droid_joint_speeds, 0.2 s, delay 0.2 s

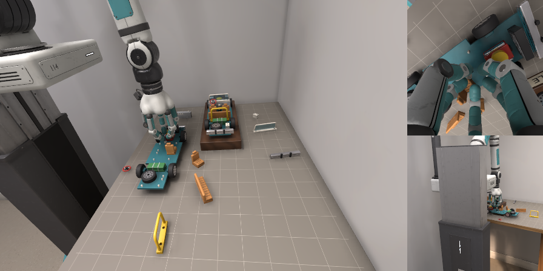R joints 4 38 134 0 7 0, 399 -23 78, 0 0 -100, 100 -7 0, 23, tips 0 -19 147, 18 -6 147, 11 15 147, -12 16 147, -19 -6 147. Torso joints 806. Base. Camera 571 -560 406, -6 84 -55, 99 0 -11

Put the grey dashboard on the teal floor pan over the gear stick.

[-0.68, 0.00, -0.08, -0.06, 0.05, 0.45, 0.70, 0.000, -0.011, 0.000, 0.011, -0.003, -0.001, 0.006, 0.013, -0.001, -0.006, 0.008, -0.001, -0.013, -0.008, -0.001, 0.000, 0.000, 0.000, 0.00]
